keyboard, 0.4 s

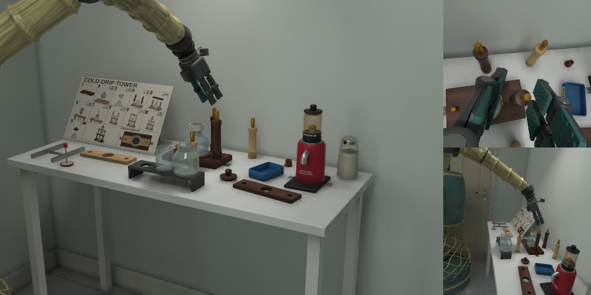R -38 394 1856, 42 85 31, 61 0 -80, 38. Camera 631, 0 30 96, 100 0 0

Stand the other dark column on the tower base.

> a8 f10 w78 i1 q3 l1
